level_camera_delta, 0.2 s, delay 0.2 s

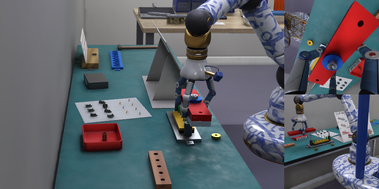R 166 481 1252, 2 100 -1, -99 1 -10, 86, tips 0 -28 150, 51 36 146, -51 36 146. Base. Camera 623, 1 34 94, 100 -2 0

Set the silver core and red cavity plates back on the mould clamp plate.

R493497591501500499485t500543476i485466497m513467497 B500500500
